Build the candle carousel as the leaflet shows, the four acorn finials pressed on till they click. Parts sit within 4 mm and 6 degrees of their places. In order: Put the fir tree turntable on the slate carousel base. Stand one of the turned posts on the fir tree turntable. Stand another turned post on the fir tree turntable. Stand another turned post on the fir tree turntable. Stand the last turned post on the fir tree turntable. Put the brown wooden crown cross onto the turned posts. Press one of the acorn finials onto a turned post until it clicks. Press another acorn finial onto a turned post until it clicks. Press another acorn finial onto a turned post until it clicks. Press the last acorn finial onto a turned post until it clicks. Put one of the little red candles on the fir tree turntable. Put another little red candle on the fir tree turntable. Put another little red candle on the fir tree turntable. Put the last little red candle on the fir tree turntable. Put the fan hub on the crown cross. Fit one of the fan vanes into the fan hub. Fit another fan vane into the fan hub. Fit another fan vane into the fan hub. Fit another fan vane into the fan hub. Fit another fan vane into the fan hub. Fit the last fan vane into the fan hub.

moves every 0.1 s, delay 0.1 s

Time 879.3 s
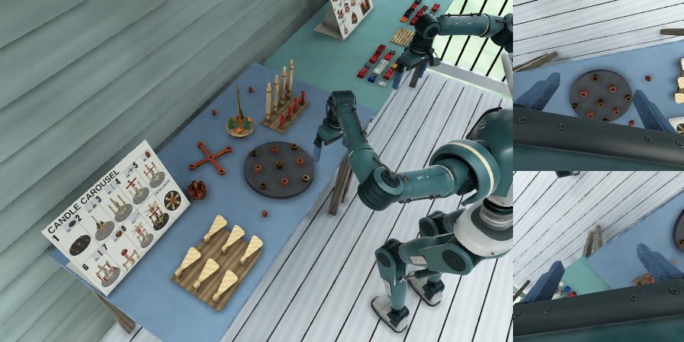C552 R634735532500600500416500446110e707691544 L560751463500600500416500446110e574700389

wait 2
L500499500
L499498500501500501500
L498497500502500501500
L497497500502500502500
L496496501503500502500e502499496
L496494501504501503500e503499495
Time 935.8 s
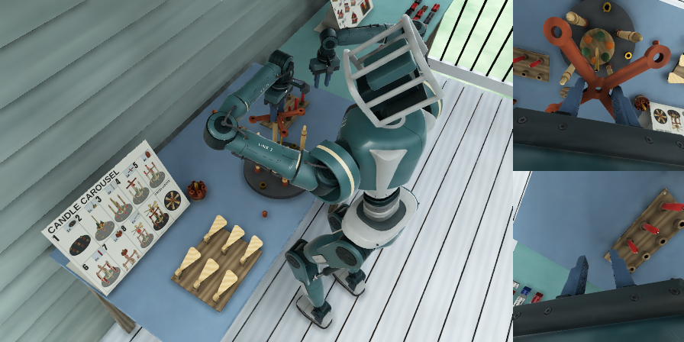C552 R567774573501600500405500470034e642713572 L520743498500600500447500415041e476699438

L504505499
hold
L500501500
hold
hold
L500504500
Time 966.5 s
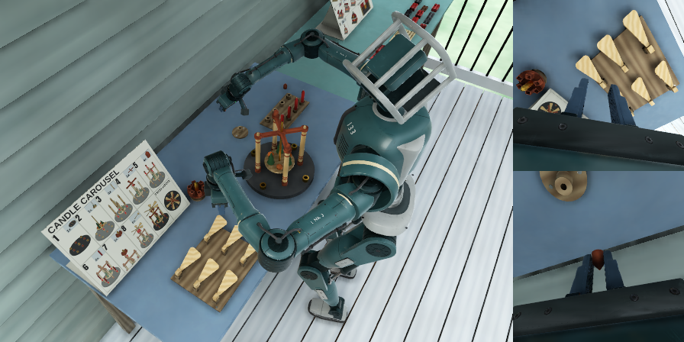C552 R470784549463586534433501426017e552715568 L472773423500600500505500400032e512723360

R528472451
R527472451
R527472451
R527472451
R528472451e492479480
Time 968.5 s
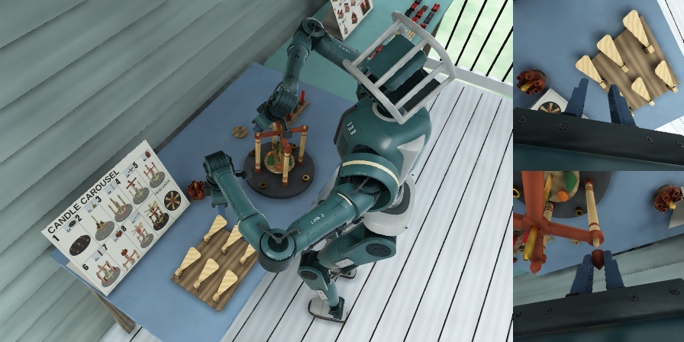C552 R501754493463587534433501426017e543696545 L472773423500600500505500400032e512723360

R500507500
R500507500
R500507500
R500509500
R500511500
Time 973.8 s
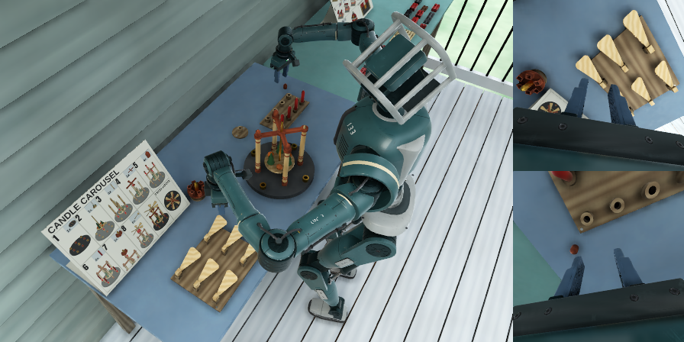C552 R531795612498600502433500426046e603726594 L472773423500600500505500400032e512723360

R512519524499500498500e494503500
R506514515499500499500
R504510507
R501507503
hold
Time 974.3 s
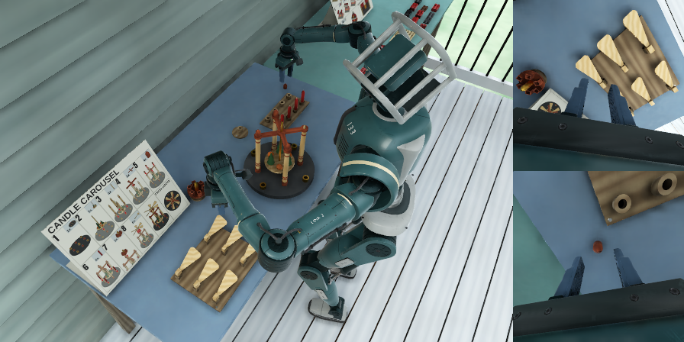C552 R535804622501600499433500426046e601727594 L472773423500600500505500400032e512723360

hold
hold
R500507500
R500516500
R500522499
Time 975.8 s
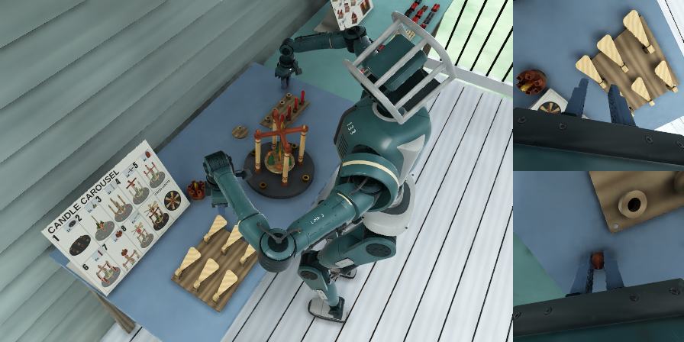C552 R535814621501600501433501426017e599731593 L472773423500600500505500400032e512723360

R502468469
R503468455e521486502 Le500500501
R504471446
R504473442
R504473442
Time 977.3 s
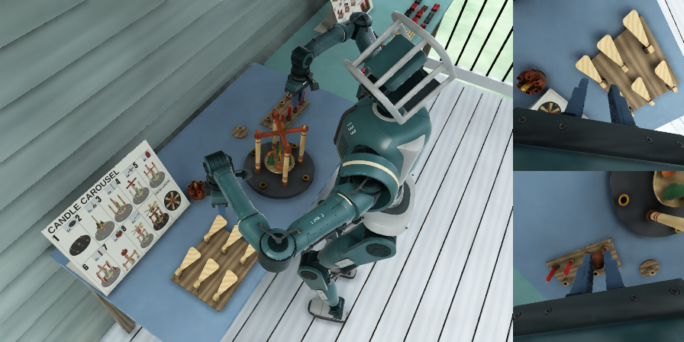C552 R541770539500600501433501426017e591714591 L472773423500600500505500400032e512723360

R503473441e454471479
R504474442e454471473
R503476446
R503480454
R502487465
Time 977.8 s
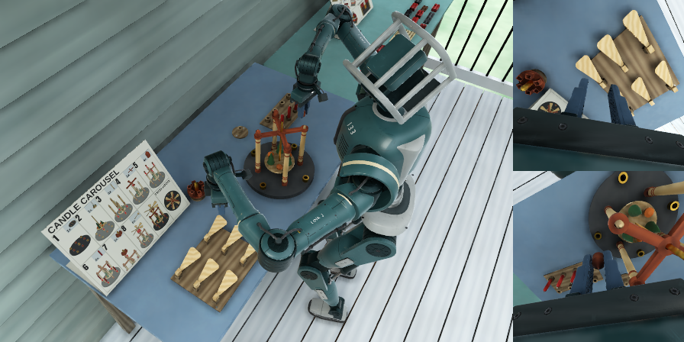C552 R543756510500600501433501426017e569700577 L472773423500600500505500400032e512723360

R501495476
R500500487
R500503494
hold
hold
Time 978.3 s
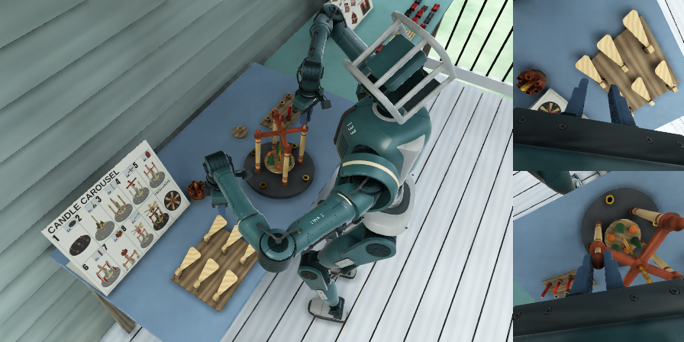C552 R543755501501600500433501426017e563698573 L472773423500600500505500400032e512723360

hold
R500503501
R501506501
R501507501
R500507500
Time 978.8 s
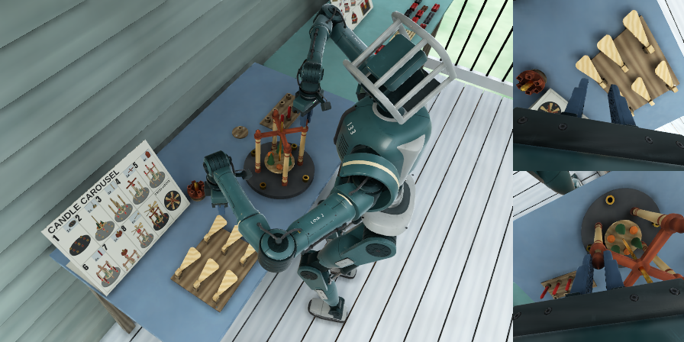C552 R543757501501600500433501426017e563699573 L472773423500600500505500400032e512723360

R500507500
R500508500
R500509500
R500510500
R500510500
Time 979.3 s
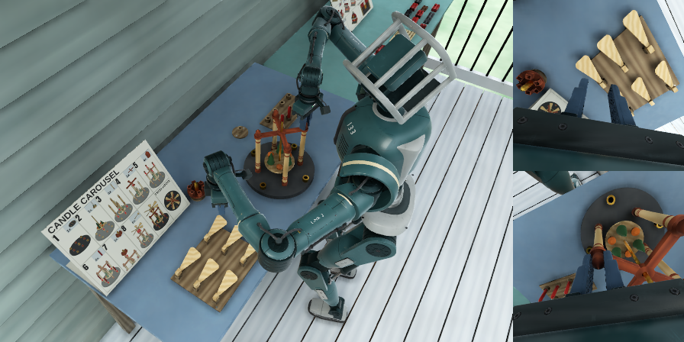C552 R543761501500600500433500426017e562701573 L472773423500600500505500400032e512723360

R501511500
hold
hold
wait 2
R500506501
R500502501
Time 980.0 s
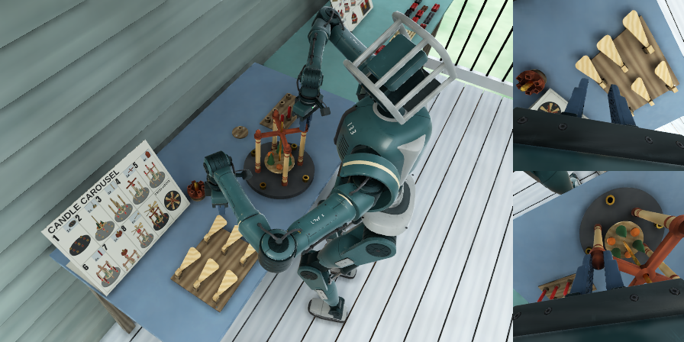C552 R543761501500600500433500426017e562701573 L472773423500600500505500400032e512723360

R500499501
R501497501
R501496500
R500497500
hold
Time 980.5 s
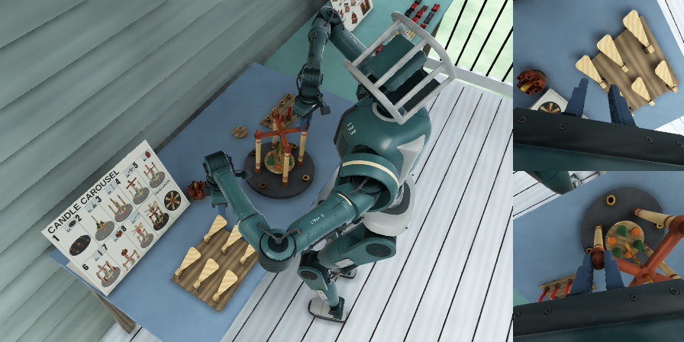C552 R543760501501600500433501426017e562701573 L472773423500600500506500400032e512723360

hold
R500502500
R500504500500500500515
hold
hold
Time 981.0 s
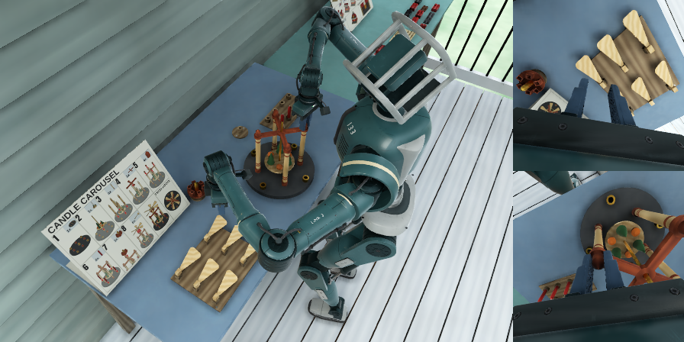C552 R543761501501600500433501426026e562701573 L472773423500600500505500400032e512723360

hold
R500499500 L500499500
R500491500 L500493500
R500482500e505488499 L500483500
R499477501 L500468500
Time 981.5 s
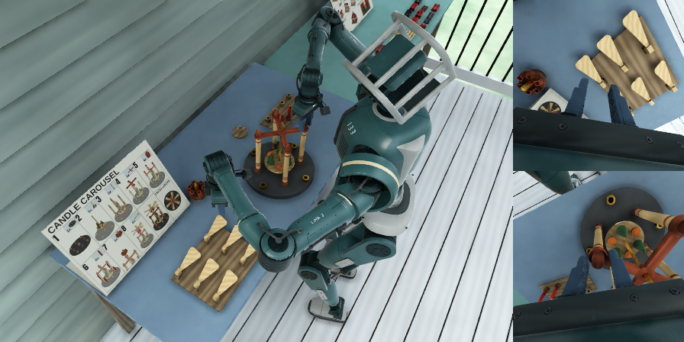C552 R543759501501600500433501426032e563699573 L472771423500600500505500400032e512722360

R498477504500502501508 L500454501
R495490515502505501500 L499444501
R492505527503508502500 L500440500
R489523539504511504500 L500444500e499470510
R487535547505514505500 L500452501e503465508
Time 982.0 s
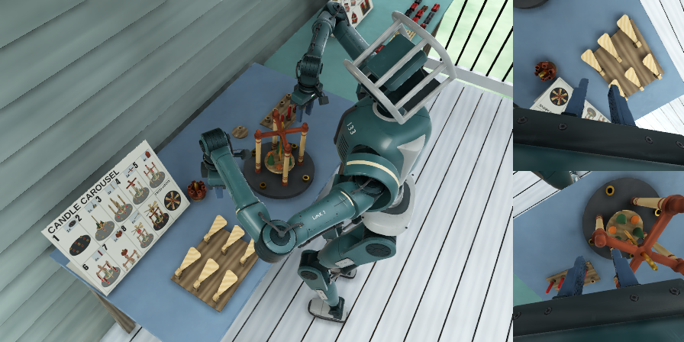C552 R540754509498600503426501432040e570700579 L472744423500600501505501400032e510711364

R486540551506515505500 L500464500e505470506
R486541551507515504500 L500476500e504480504
R486542551507515504500 L500489499e503488502
R486541550507515504500 Le503492500
R487538547507513503500
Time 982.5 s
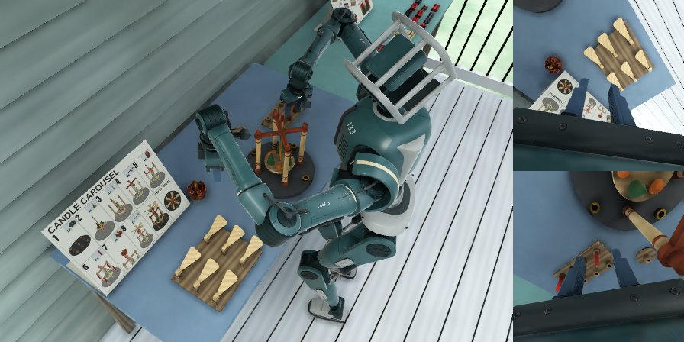C552 R534776536493599515411501454040e582712588 L472730423500600501505501400032e512701365

R489534541506511503500 L500501500
R492527529504509502500
R494519519503506502500
R496512510
R498507504
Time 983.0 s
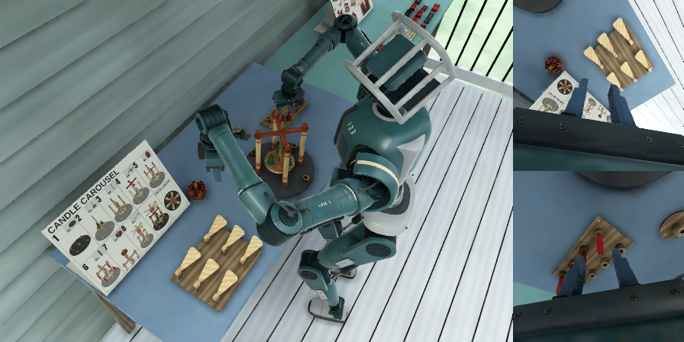C552 R529790552493597524405501470040e585719590 L472731423500600501505501400032e513701365

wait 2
R500500500
hold
R500501500
R499505501
R499511502500500499500
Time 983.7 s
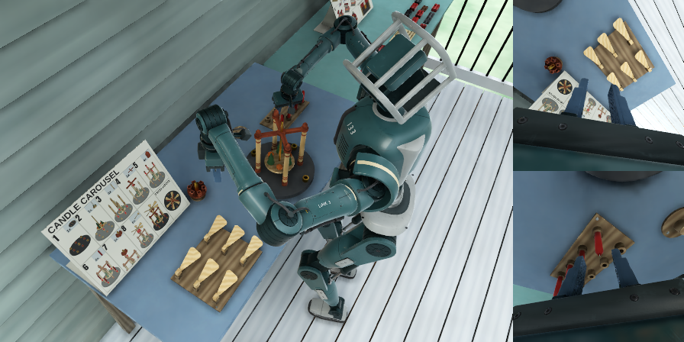C552 R529792553493597525405501470040e585719590 L472731423500600501505501400032e513701365

R499517504e495502498
R498520505e495504498
R498519505
R499517504500500500488
R499513503
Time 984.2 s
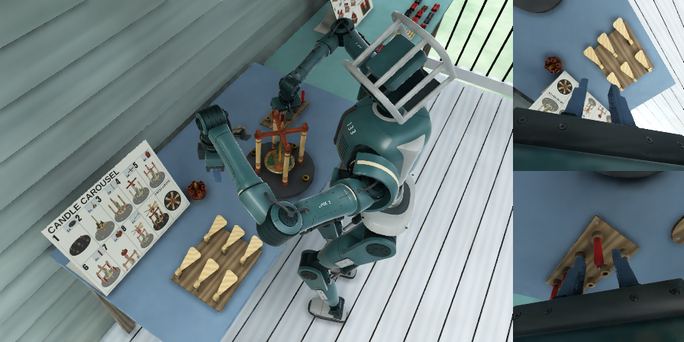C552 R528802555494597525405502470040e583722589 L472731423500600501505501400032e513701365

R499509503500500500461
hold
R500501500
hold
R501499500
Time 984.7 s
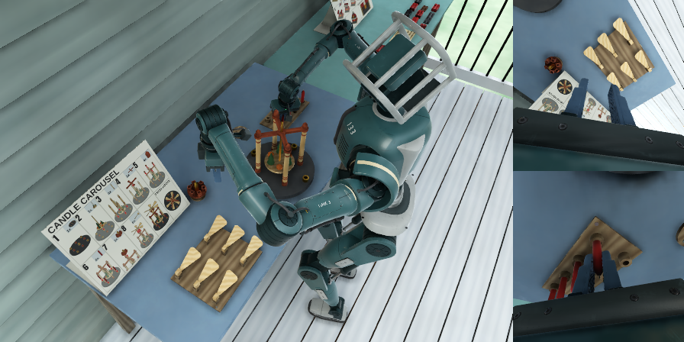C552 R528804556494597525405502470013e583723589 L472731423500600501505501400032e513701365

R500494500
R500486500
R500477499
R499469499
R494457496
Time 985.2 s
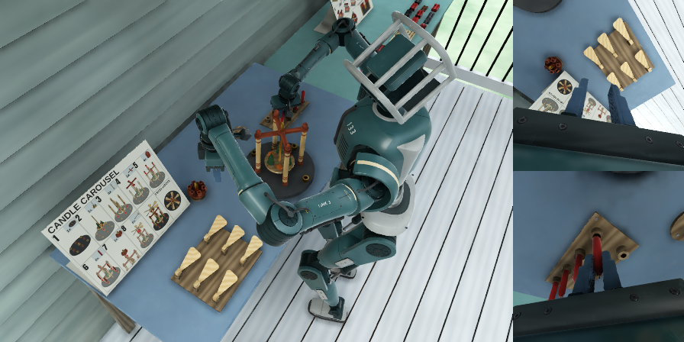C552 R528795556494597524405501470013e585720590 L472731423500600501505501400032e513701365

R489448491e494476495
R481446483
R474449477
R466458471
R460467466
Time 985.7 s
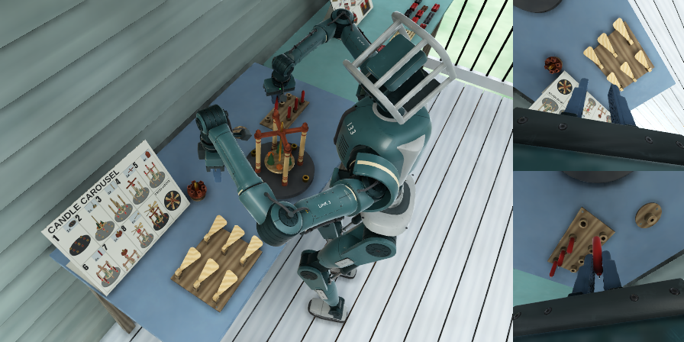C552 R516769546494597525405502470013e574708583 L472731423500600501505501400032e513701365

R456477461e454484465
R456484457e454488460
R458489454e457492457
R462492450500500501500e461495454
R469495445
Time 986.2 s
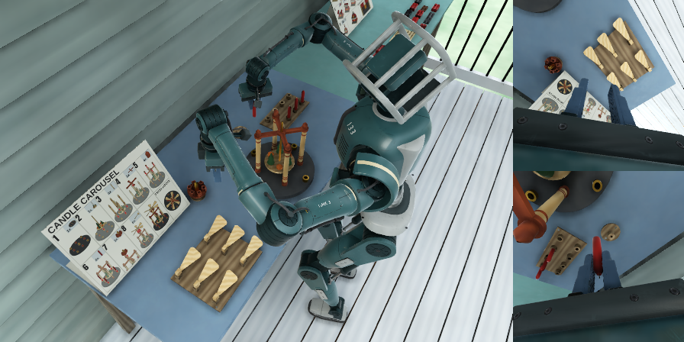C552 R494760523494597525405502470013e550702561 L472731423500600501505500400032e513701365

R476499442
R485504439
R493507438e479503452
R502511438e484503455
R508514440e487506457
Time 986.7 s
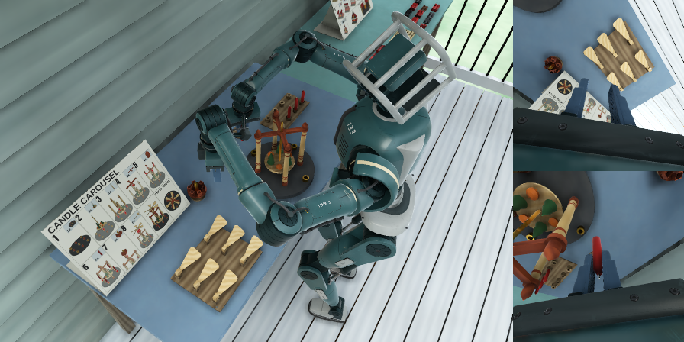C552 R487762491494596526405502470013e537704535 L472731423500600501505501400032e513700365

R515521443e490510461
R520527449
R525537463
R527545479
R524546498
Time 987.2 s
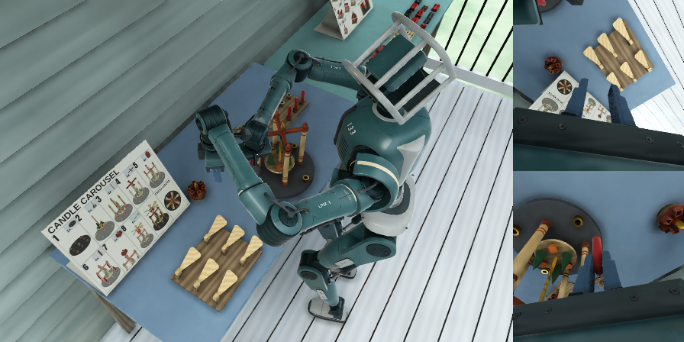C552 R498779468493596526405501470013e533712521 L472731423500600501505501400032e513701365

R520540510e499514514
R515530514
R510520511
R505512507
R502506505
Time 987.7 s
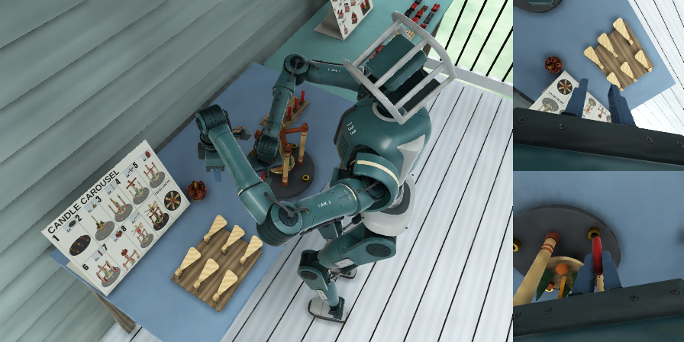C552 R505793473493597525405501470013e533717527 L472731423500600501505501400032e513701365

R501502502
hold
hold
R500503499500500501500
R501507499499500501500
R501508499
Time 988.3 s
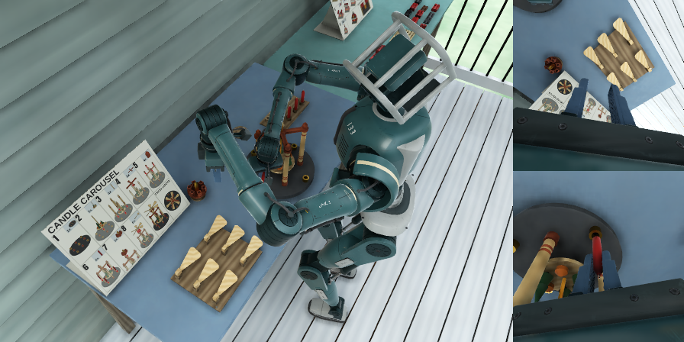C552 R506795473493597525405500470013e533718527 L472731423500600501505501400032e513701365

R500507500
R499507500
R500509500
R500510499
R500509499
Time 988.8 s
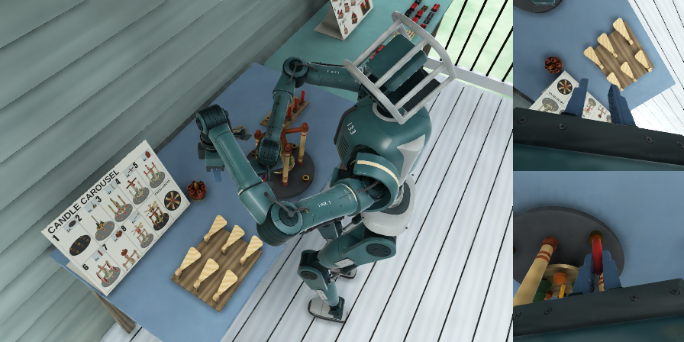C552 R506799474493597525405500470013e532721527 L472731423500600501505501400032e513701365

R500505499
R500502499500500501500
hold
hold
R500500500499500500515
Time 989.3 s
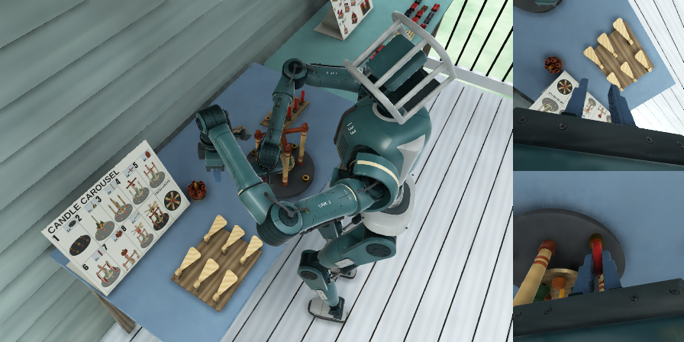C552 R506801474492596525405500470013e532722526 L472731423500600501505501400032e513701365

hold
hold
R500500500
R500499500
R500493498
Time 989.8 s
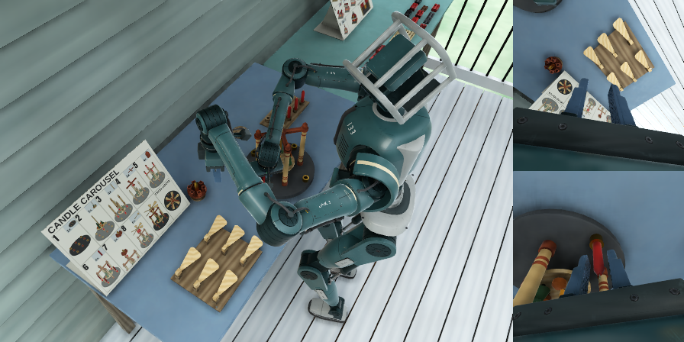C552 R506801473492597524405500470028e532722527 L472731423500600501505501400032e513701365

R501486497501500500500
R502479495
R502475494501500500512e501484496
R500476492500500500500e501485495
R498477491e501487494
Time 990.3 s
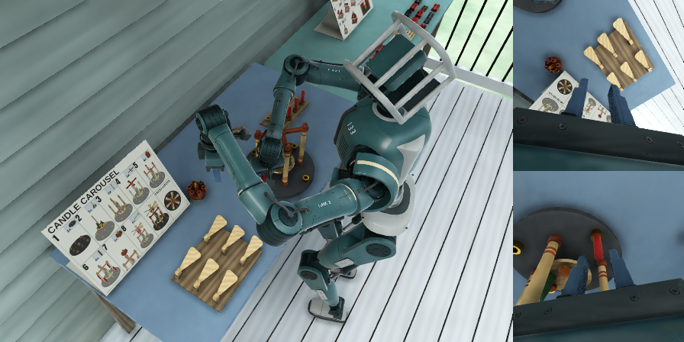C552 R507790471492596525405500470040e533715525 L472731423500600501505501400032e513700365

R495470490500497500500
R493458492499492500500
R496449505498485499500
R502446521498479498500
R507450534497475498500e518473546
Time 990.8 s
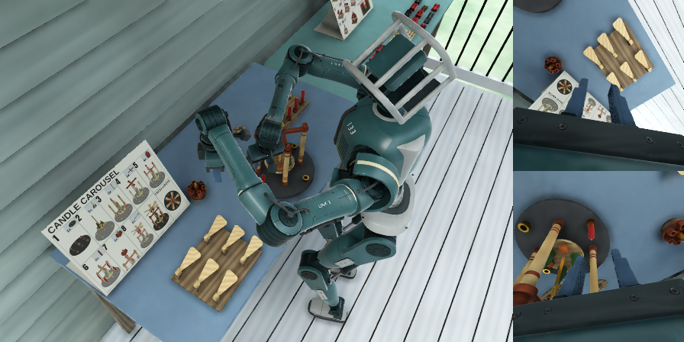C552 R505767471488597521413500451040e536705530 L472731423500600501505501400032e513700365

R512455542497473498500e523479554
R515460547498472498500e527487557
R516465551498471497500e531494557
R517472554499470496500
R518479556499469496500
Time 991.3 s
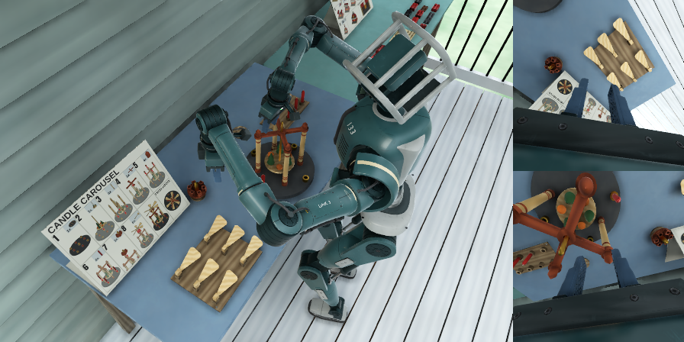C552 R512747496484598508449499414040e551699560 L472731423500600501505501400032e513701365

R519490558499469495500
R519502558499468495500
R519515557500468495500
R519525556501469495500e545526535
R518534553501471496500e546525529
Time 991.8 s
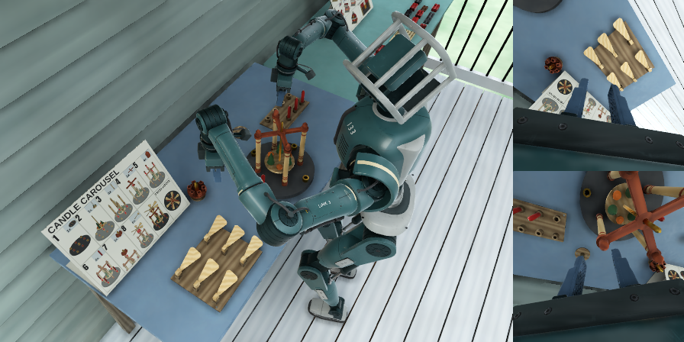C552 R523749526490600499504500400040e574710584 L472731423500600501505501400032e513701365

R516540549501473496500
R515544546501475496500
R515546545502475497500
R515546545502475498500
R515545544502476498500
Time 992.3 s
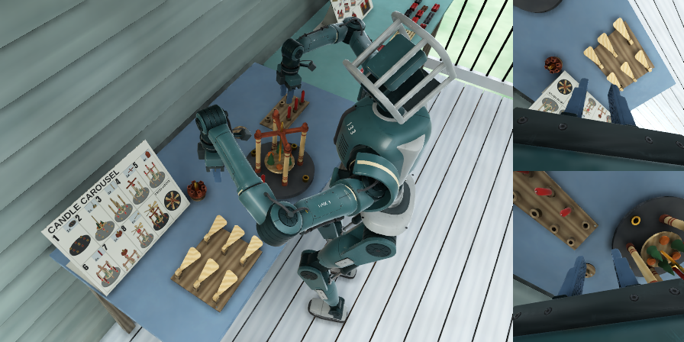C552 R531772551497600497550499413040e595723593 L472731423500600501505501400032e513701365

R513542540502478498500
R511537534502481498500
R508528525502486499500
R505521515502492499500
R502513507501496500500
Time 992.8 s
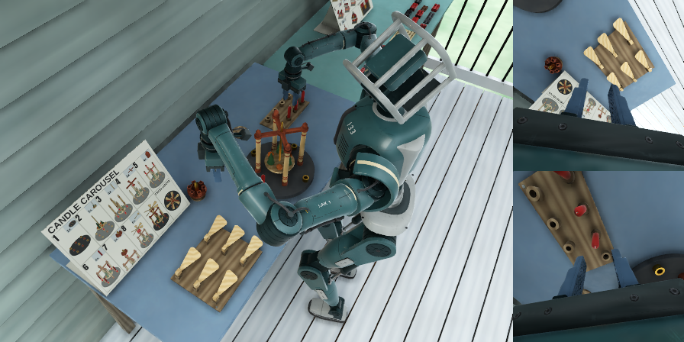C552 R536789566500600499572499431040e605728594 L472731423500600501505501400032e513701365

R501507502
R500503501
hold
hold
hold
R500505499
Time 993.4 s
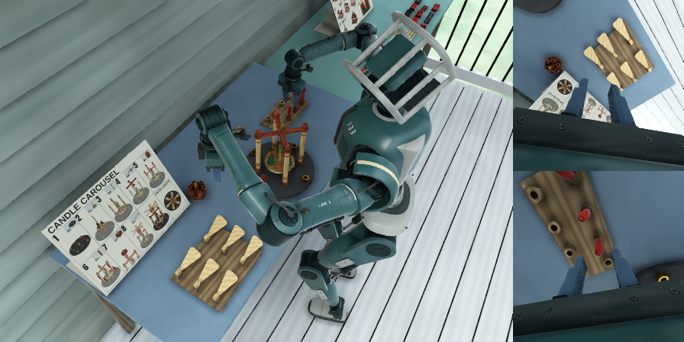C552 R537792568500600500574500433040e606729594 L472731423500600501505501400032e513701365

R499510499500500499500
R499517499
R499520499e496501500
R500520500
R500516500500500500488
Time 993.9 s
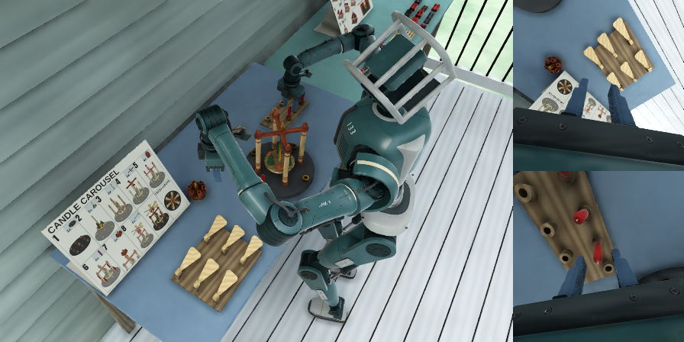C552 R536801567501600500574499433040e604730594 L472731423500600501505501400032e513701365

R500513500
R500509500500500500466
R500505500
hold
hold
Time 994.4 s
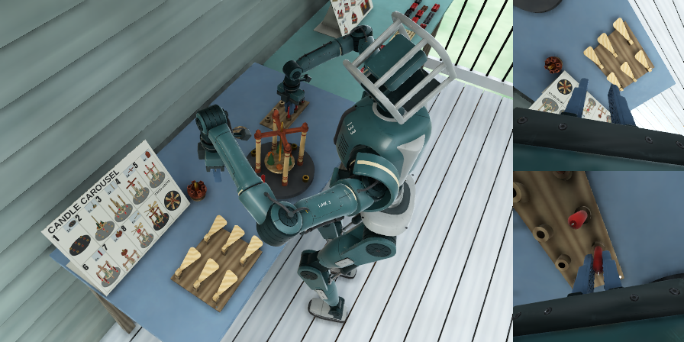C552 R536805567501600500574499433013e603731594 L472731423500600501505501400032e513701365

R500499500
R500494500
R500487499
R500479495
R502473489
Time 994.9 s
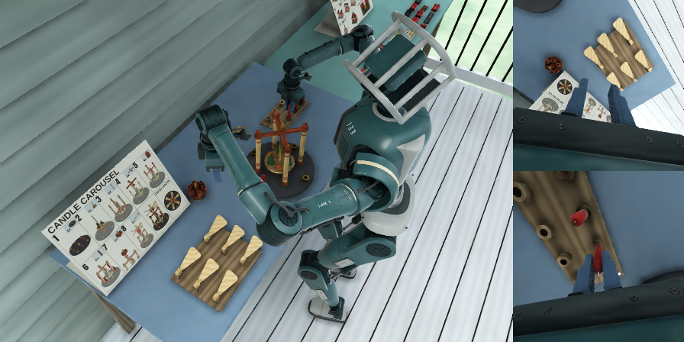C552 R536800566501600500574499433013e604730594 L472731423500600501505501400032e513701365

R503465477
R504460465
R505457458
R505456456
R506455456e475483496
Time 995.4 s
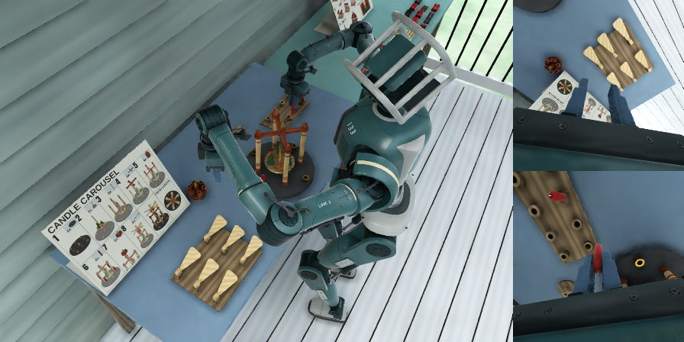C552 R538779549501600500574499433013e598726593 L472731423500600501505501400032e513701365

R506455456e471479494
R505455456
R505456456
R506456455
R506457454
